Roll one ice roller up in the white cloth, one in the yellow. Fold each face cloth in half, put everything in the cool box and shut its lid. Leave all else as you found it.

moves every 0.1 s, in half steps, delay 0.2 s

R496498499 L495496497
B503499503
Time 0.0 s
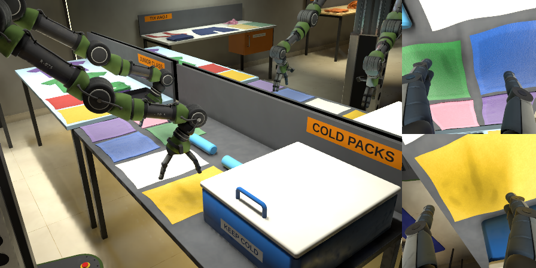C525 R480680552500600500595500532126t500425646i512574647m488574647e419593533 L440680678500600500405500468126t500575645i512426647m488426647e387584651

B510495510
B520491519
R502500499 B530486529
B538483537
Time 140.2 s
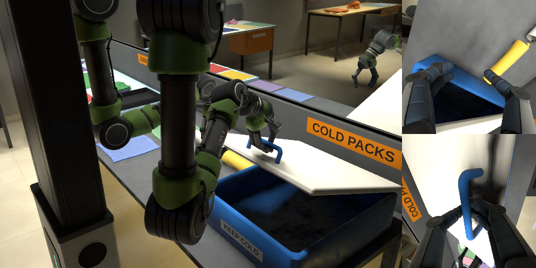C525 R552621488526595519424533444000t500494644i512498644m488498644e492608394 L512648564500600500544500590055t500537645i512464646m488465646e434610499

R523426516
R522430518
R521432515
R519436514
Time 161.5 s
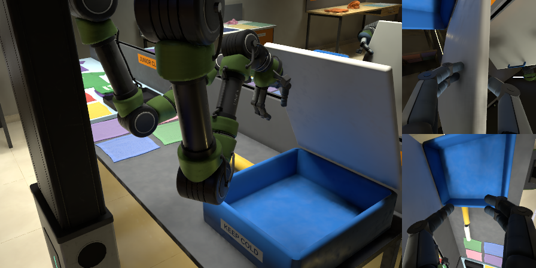C525 R556598498521597515420526446056t500463645i512536646m488536647e505608424 L576594563589539475540462584023t500519645i512483645m488476647e453607513

R468592480490498513500
R470588480490498513500
R472584481492498514500
R475580483492498514500
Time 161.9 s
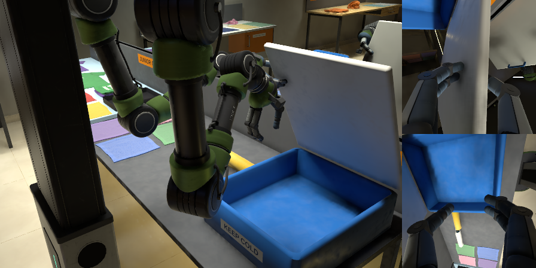C525 R551614495514599509419517443056t500463645i512536646m488536647e501610415 L576594563589539475540462584023t500520645i512483645m488476647e453607513

R476576485492498514500
R479572485491498511500
R479566488491498511500
R481560486492500509500
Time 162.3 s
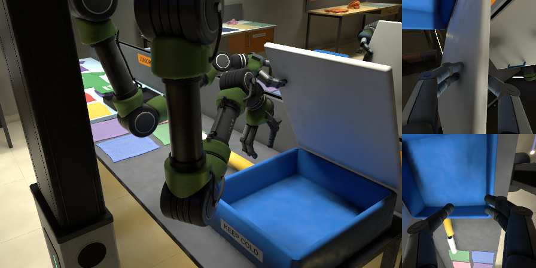C525 R547627492507600504419508442056t500463645i512536646m488536647e498610408 L576594563589539475540462584023t500520645i512483645m488476647e453607513

R483552490495500509500
R489536491
R494520494498500503500
hold
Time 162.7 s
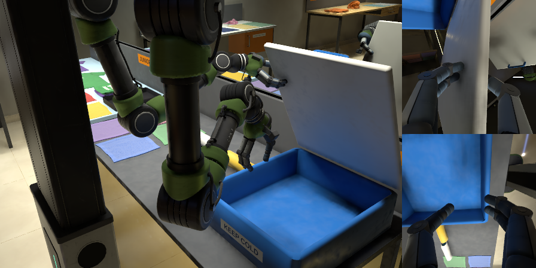C525 R544636490502600500419502441056t500463645i512536646m488536647e497610405 L576594563589539475540462584023t500520645i512483645m488476647e453607513

hold
hold
L507492504498498503500
L518488513494498506500
L530482520491500511500
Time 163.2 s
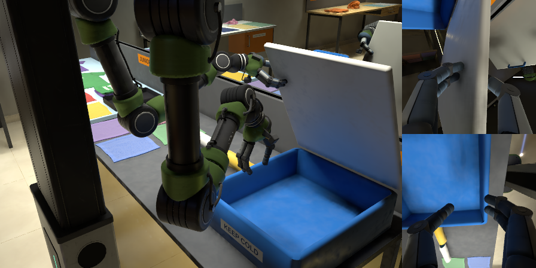C525 R544638490500600500419500441056t500463645i512536646m488536647e497610405 L576594563589539475540462584023t500520645i512483645m488476647e453607513

L537480527490500513500
L542478530488500516500
L546476535488498516500
L550476537487498518500
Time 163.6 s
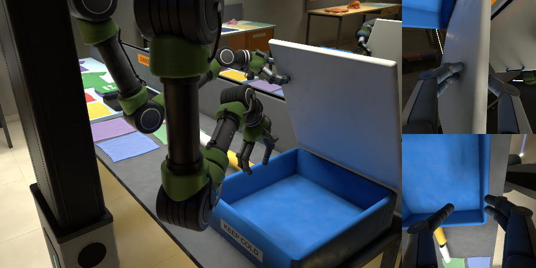C525 R544638490501600500419500441056t500463645i512536646m488536647e497610405 L580592565587542474542467585023t500520645i512483645m488476647e459605517

L553478539487498518500
L555480540486500519500
L556482543488500521500
L554484542488498521500
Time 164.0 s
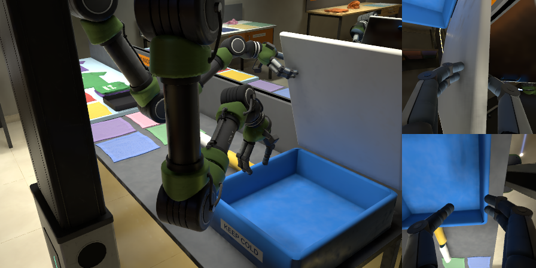C525 R544638490501600500419500441056t500463645i512536646m488536647e497610405 L588588571583548471544477587023t500520645i512483645m488476647e469599525

L553486539489498519500
L550490537488498516500
L546492535489498514500
L540494531490498513500
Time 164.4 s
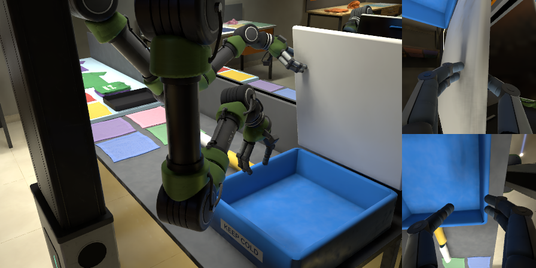C525 R544638490501600500419500441056t500463645i512536646m488536647e497610404 L597586578577554467546489588023t500520645i512483645m488476647e481590533

L533496527493498512500m500507499
L520496517495500509500
hold
hold
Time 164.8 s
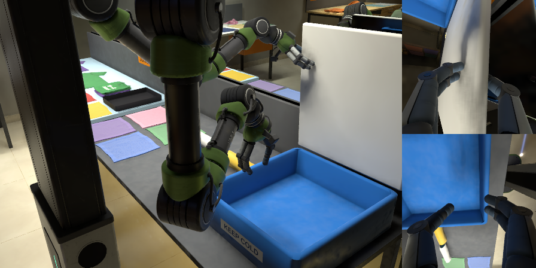C525 R544638490501600500419500441056t500463645i512536646m488536647e497610404 L604586583573558464546497589023t500520646i512483645m488476647e489581539

L497498501500498500500
hold
hold
hold
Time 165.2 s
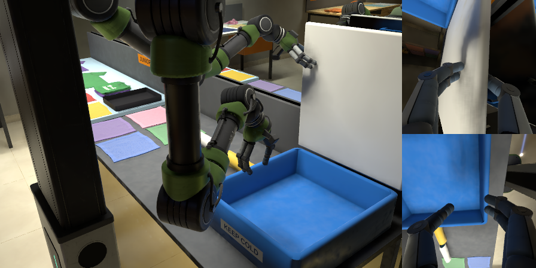C525 R544638490500600500419500441056t500463645i512536646m488536647e497610404 L606585584572559463546499589023t500520646i512483645m488476647e491579540

L499498502
L502498504499500502500
L506498506498500503500
L506498509497500505500
L508498510
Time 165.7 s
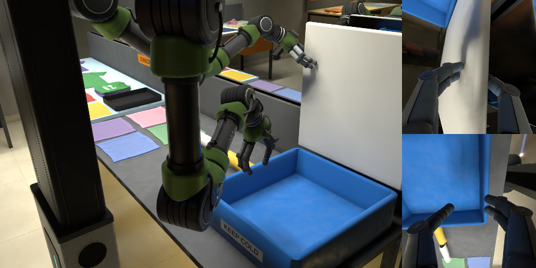C525 R544638490500600500419500441056t500463645i512536646m488536647e497610404 L606585585572559463546500589023t500520646i512483645m488476647e491579541

L508498510497498505500
L510498511
L510498511497498505500
L508500510
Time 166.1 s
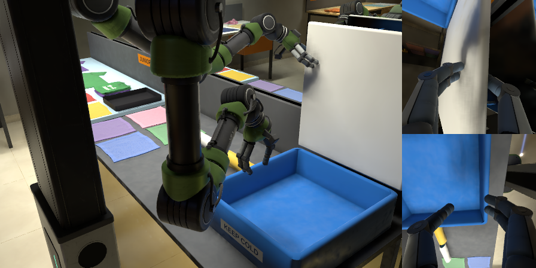C525 R544638490500600500419500441056t500463645i512536646m488536647e497610404 L608585586570560462546502589023t500520646i512483645m488476647e493576542

L508498510497500505500
L508500510
L508500510497500505500
L508500510
